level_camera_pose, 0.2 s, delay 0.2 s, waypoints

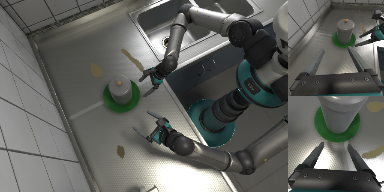R -2 979 422, -51 85 -13, -24 0 97, 80. L -4 842 212, -61 58 54, 66 -1 75, 80. Camera 1831, 0 93 36, 100 0 0
R500745356449585487476500597080 L499711303439558554566499575080

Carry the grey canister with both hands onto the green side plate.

R499751356449585487476500597080
